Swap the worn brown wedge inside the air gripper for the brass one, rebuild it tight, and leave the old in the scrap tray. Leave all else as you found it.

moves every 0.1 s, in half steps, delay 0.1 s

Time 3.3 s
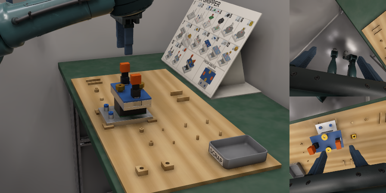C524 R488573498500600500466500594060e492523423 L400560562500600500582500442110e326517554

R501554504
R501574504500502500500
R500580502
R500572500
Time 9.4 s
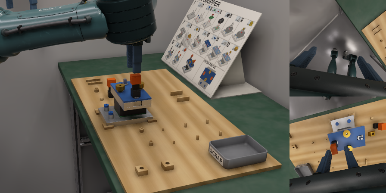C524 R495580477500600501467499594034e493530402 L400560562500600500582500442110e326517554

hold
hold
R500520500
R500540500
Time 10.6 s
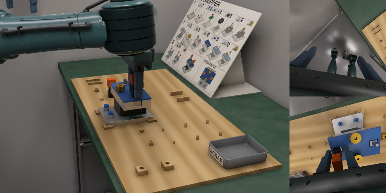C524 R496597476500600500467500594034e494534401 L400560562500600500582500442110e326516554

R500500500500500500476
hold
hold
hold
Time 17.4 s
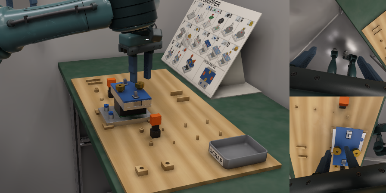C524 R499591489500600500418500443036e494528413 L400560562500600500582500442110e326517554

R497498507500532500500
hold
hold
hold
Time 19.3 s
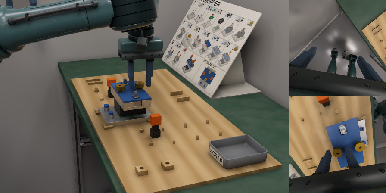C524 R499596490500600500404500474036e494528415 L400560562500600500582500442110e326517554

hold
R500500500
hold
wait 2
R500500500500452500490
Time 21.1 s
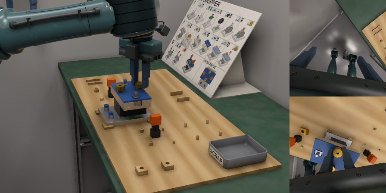C524 R499596490500600500586500450024e495531415 L400560562500600500582500442110e326517554

R500500498500380500500e500500498
R502500498500380500500
R502500498500380500500
R502500498500382500500
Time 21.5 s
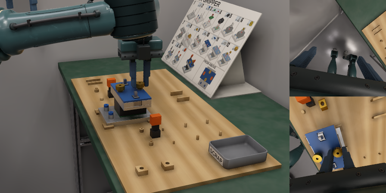C524 R499596490500600500593500537024e495532415 L400560562500600500582500442110e326517554

R502500498500380500500e501504494
R502500498500380500500
R502500498500380500500
R502500498500380500500e500500498
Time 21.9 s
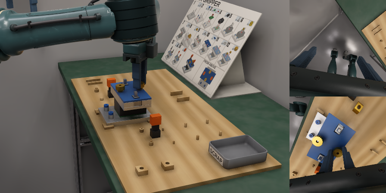C524 R499596490500600500530500595024e495534415 L400560562500600500582500442110e326516554

R502500500500382500500
R502500500500382500500
R502500500500378500500
R502500500500378500500e500500500
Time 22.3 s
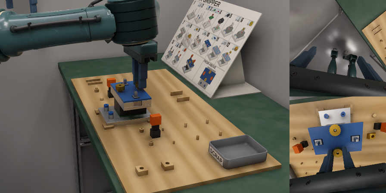C524 R499596490500600500446500584024e495534415 L400560562500600500582500442110e326517554

R502502500500388500510
R502502500500430500506
R502500500500484500500
R500500500500546500500
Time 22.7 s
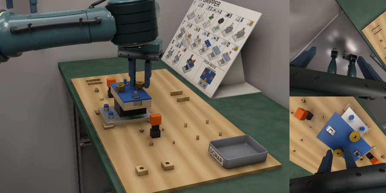C524 R499596490500600500403500525030e495535414 L400560562500600500582500442110e326517554

R500500500500596500500
R500500500500618500500e500496498
R500500500500620500500
R498500500500620500500e498490502
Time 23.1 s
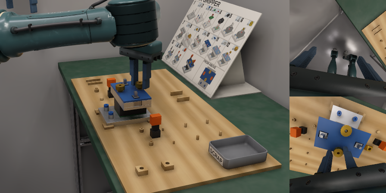C524 R499596490500600500431500573030e495535414 L400560562500600500582500442110e326517554

R498500500500620500500
R500498500500620500500
R500500500500622500500
R500502500500620500500e500496498
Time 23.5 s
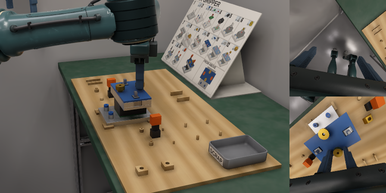C524 R499596490500600500514500599030e495534415 L400560562500600500582500442110e326517554

R500500500502620500500
R500500500502620500500
R500500500500622500500e498490502
R500500500500622502500
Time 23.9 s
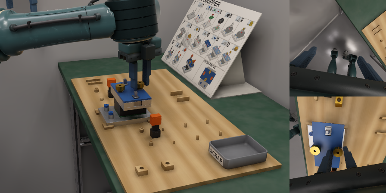C524 R499596490500600500585499552030e495533414 L400560562500600500582500442110e326517554

R500498502500620500500
R500500500500620500500
R500500500500620500500e498490502
R500500500500620500500
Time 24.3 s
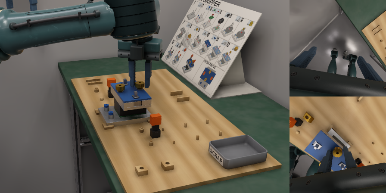C524 R499596490500600500594500466030e495532415 L400560562500600500582500442110e326517554

R500500500500618500500
R500502500500622502500
R500500500500622502500
R500500500498620500500e498490502
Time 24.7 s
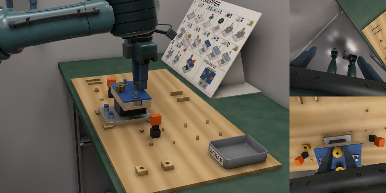C524 R499596490500600500532500405030e494531415 L400560562500600500582500442110e326517554

R500500500498620500500
R500500500500622500500
R500500500500620500500
R500500500500620500500e498492500
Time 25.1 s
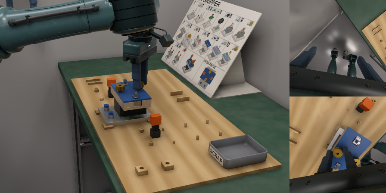C524 R499596490500600500446500416030e494530415 L400560562500600500582500442110e326517554

R498500500500610500500
R498500500500570500500
hold
R502500500500504500500
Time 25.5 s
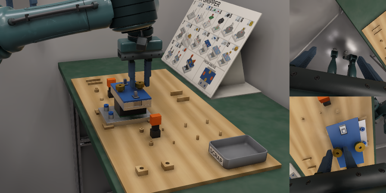C524 R499596490501600500403501475030e494528415 L400560562500600500582500442110e326517554

hold
hold
R500500500500450500489
R500500500500400500500e500500500
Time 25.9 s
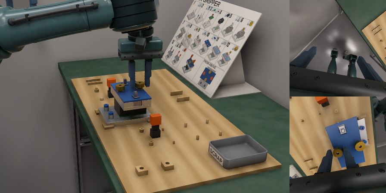C524 R499596490501600500403501477030e494528415 L400560562500600500582500442110e326517554

R500500500500380500500
R500500500500380500500
R500500500500380500500
R500500500500380500492
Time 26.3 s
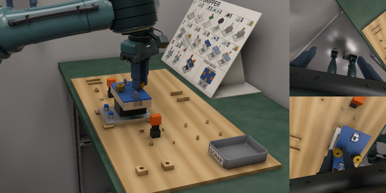C524 R499596490500600500449500414024e494529415 L400560562500600500582500442110e326517554

R500500500500378500500e500500500
R500500500500378500500
R500500498500380500500
R500500498500380500500
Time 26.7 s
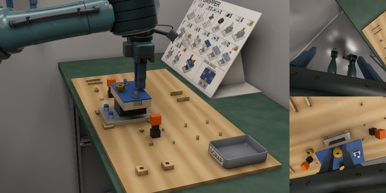C524 R499596490500600500535500406023e494530415 L400560562500600500582500442110e326517554

R500500498502378500500e500500500
R500500498502378500500
R500500498500380500500
R500500498500380500500
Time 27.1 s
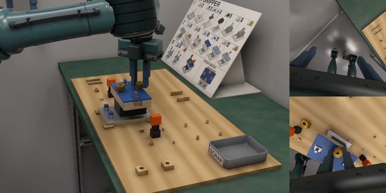C524 R499596490500600500595500469023e494531415 L400560562500600500582500442110e326517554

R502500498500380500500
R502500498500380500500
R502500498500382498500e500500500
R502500498500380498500
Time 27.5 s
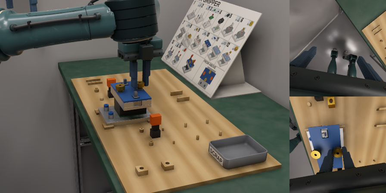C524 R499596490500600500584500555023e495533415 L400560562500600500582500442110e326517554

R502500498500378500500
R502500498500378500500
R502500500500380500500e500500500
R502500500500380498500
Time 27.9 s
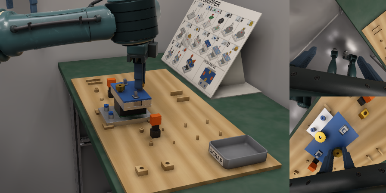C524 R499596490500600500509500600023e495534415 L400560562500600500582500442110e326517554

R502500500502380498500
R502500500500380500500
R502500498500378500500e500500500
R502502500500388500510
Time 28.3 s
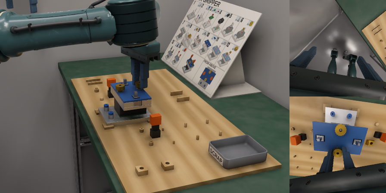C524 R499596490500600500429500570023e495535415 L400560562500600500582500442110e326517554

R502502500500430500507
R502502500500484500500
R500500500500546500500
R498498500500594500500
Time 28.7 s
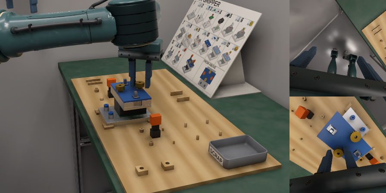C524 R499596490500600500403500526030e495535415 L400560562500600500582500442110e326517554

R498500500500616500500e500494498
R500500500500622500500
R500500500500620500500
R500500500500620500500e498492502
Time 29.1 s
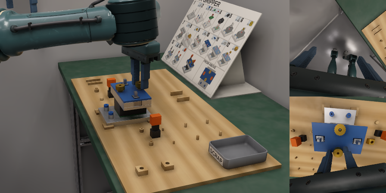C524 R499596490500600500449500586030e495534414 L400560562500600500582500442110e326516554

R500500500500620500500
R500498500500622500500
R500500500500620500500
R500502500500620500500e500496498
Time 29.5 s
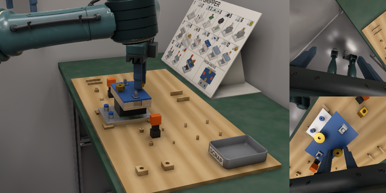C524 R499596490500600500536500593030e495533415 L400560562500600500582500442110e326517554

R500500500500620500500
R500500500500620500500e498490502
R500500500500620500500
R500500500500620500500
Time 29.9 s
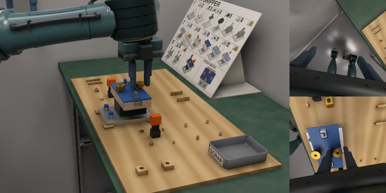C524 R499596490500600500595500531030e495532415 L400560562500600500582500442110e326517554

R500500500500620500500
R500500500500622500500e498490502
R500500500500620500500
R498498500500618500500
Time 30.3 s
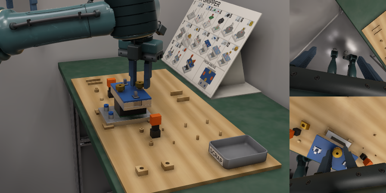C524 R499596490500600500583500445030e495531415 L400560562500600500582500442110e326517554

R500500500500622500500
R500500500500622500500
R500500500500620500500e498492502
R500500500500620500500
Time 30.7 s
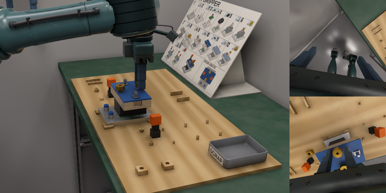C524 R499596490500600500510500400030e494531415 L400560562500600500582500442110e326517554

R500500500500622500500
R500502500500620500500e498492502
R500500500500620502500
R498498500500612502500
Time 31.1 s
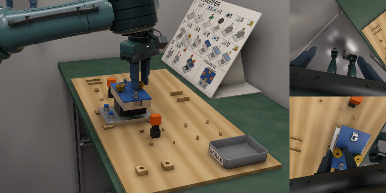C524 R499596490501600500428501430030e494529415 L400560562500600500582500442110e326517554

R500500500498572500500
R500502500498526500500
R500502500500504500500
hold
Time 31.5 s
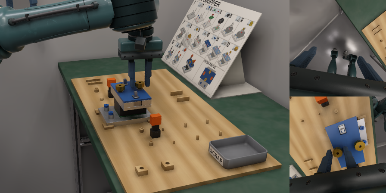C524 R499596490500600500403500477030e494529416 L400560562500600500582500442110e326517554

R500498500500492500488
R500498500500450500500
R500500500500404500500e500500500
R500500500500382500500
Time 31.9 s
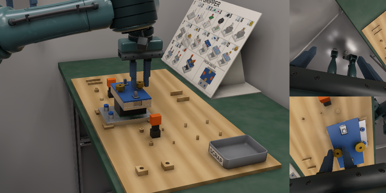C524 R499596490500600500407500463024e494529415 L400560562500600500582500442110e326517554

R500500500500382500500
R500500500500380500493
R500500500502380500500e501506496
R500500500502380500500
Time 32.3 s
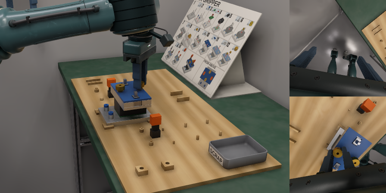C524 R499596490500600500469500405023e494530415 L400560562500600500582500442110e326517554

R500500500500380500500
R500500500502378500504e500500500
R500500498502380500500
R500500498500380500500
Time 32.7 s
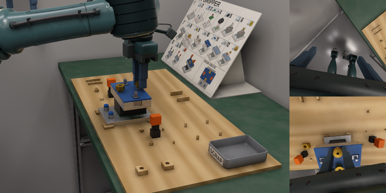C524 R499596490500600500555500417023e494531415 L400560562500600500582500442110e326517554

R500500498500382500500
R500500498500380500500
R500500498500380500500e500500500
R502500498500378500500
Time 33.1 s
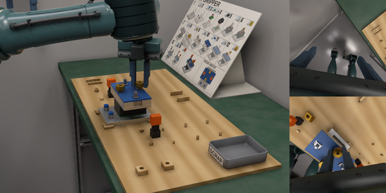C524 R499596490500600500599500490023e495532415 L400560562500600500582500442110e326517554

R502500498500378500500
R502500498500382500500
R502500498500380500500
R502500498502380500500e500498498
